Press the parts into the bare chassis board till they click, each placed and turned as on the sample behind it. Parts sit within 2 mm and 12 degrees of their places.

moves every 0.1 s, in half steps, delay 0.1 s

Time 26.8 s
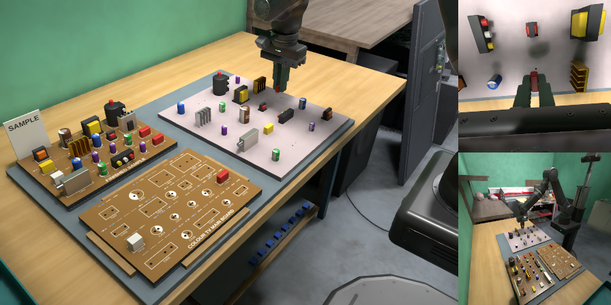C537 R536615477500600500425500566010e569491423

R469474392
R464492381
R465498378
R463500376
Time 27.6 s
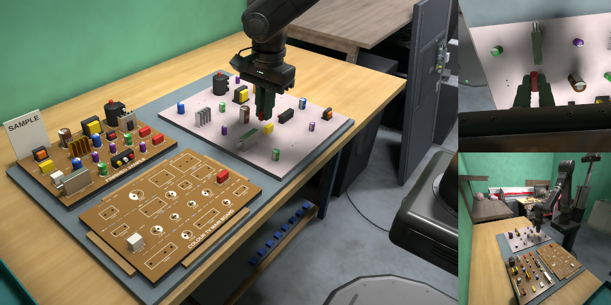C537 R521609426500600500425500566010e568480393

R465500378
R462502378
R463510382
R469532398
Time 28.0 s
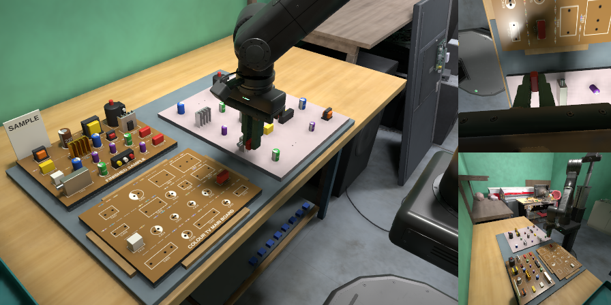C537 R512610399500600500424500565010e566479380

R477552420
R485548455
R494532484
R502516499
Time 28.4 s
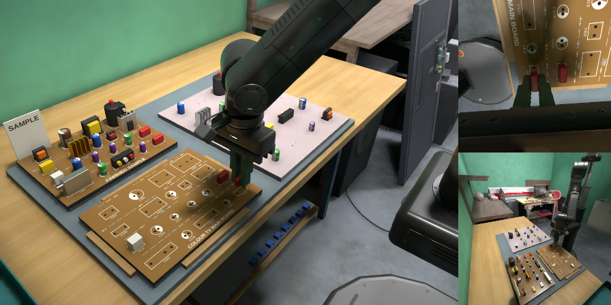C537 R508619385500600500424500565010e558484371

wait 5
R501498502
hold
hold
hold
R503502500
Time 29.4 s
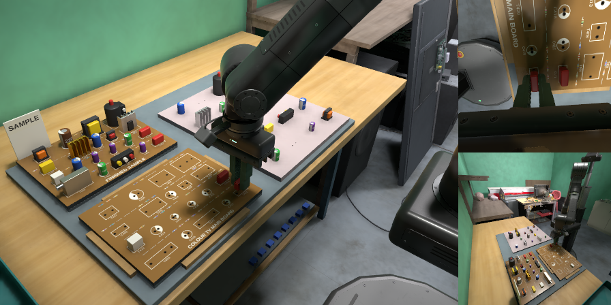C537 R508621385500600500424500565010e557485371

R503508500
R505506503
R505504506
R504508505
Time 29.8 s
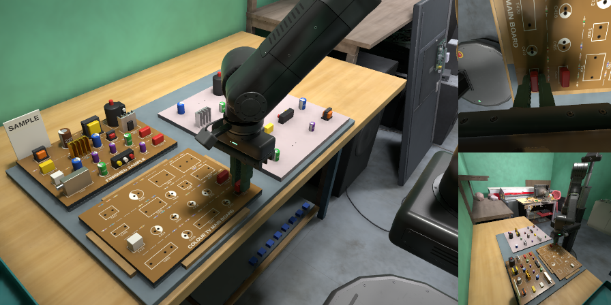C537 R508622385500600500424500565010e556485371

R501516502
R501528502
R501534502
R501530502
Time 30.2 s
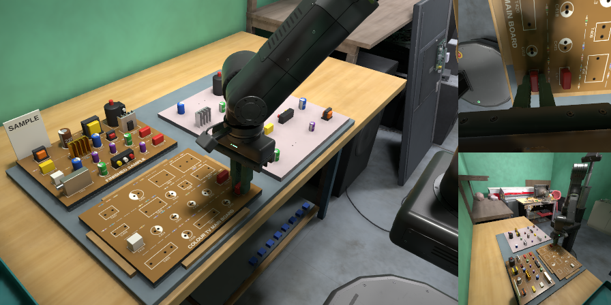C537 R508624385500600500424500565011e554486371

hold
hold
R501518502
R501506502
R501500502
